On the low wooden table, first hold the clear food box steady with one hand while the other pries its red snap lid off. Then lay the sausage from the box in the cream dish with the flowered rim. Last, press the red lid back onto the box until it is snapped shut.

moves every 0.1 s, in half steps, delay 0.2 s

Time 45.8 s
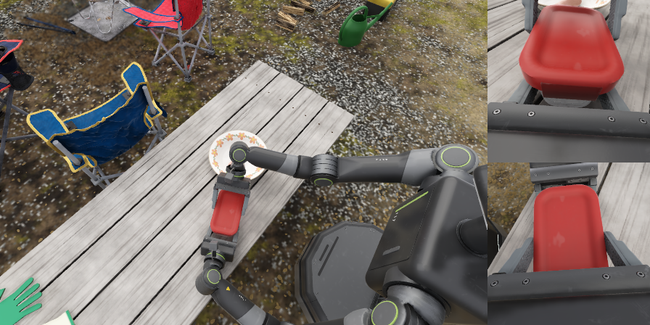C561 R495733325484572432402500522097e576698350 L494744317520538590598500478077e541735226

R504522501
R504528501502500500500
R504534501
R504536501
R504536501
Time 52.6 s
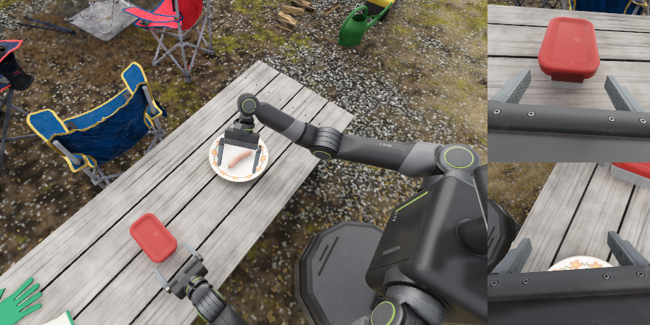C561 R502704353485573433402500522110e577686369 L451730284434539564570500572107e542726201

L527462477
R502500500 L515480488
hold
hold
hold
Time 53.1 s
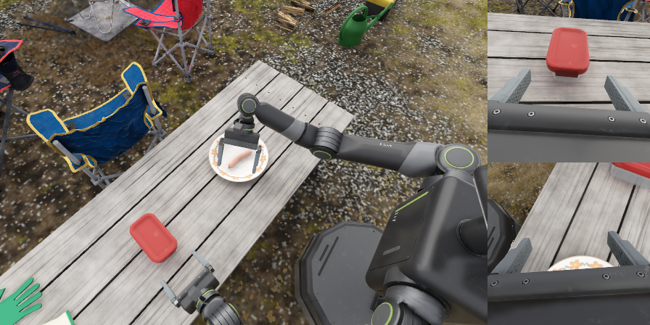C561 R502704353485573433402500522110e577686369 L459721277434539564570500572107e542718190

L502496500
hold
hold
hold
hold
hold
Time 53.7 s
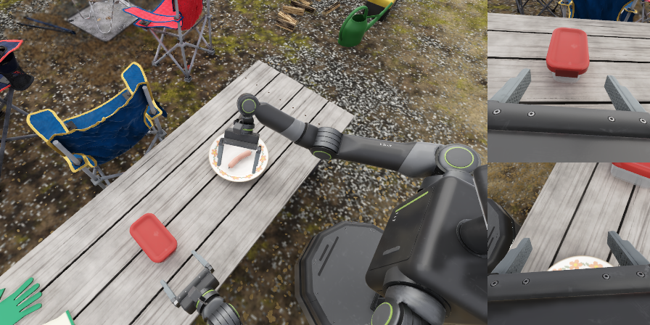C561 R502704353485573433402500522110e577686369 L458720277434539564570500572107e542718190

hold
hold
hold
hold
hold
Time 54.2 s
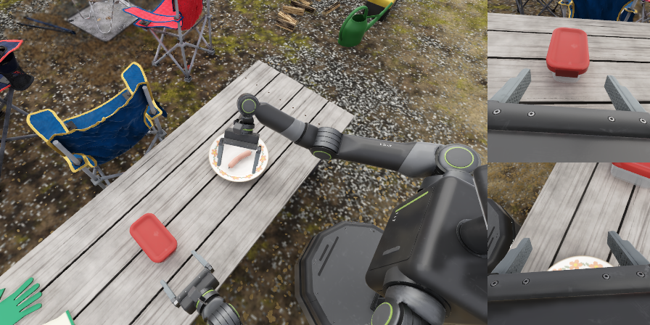C561 R502704353485573433402500522110e577686369 L458721277434539564570500572107e542718190

done
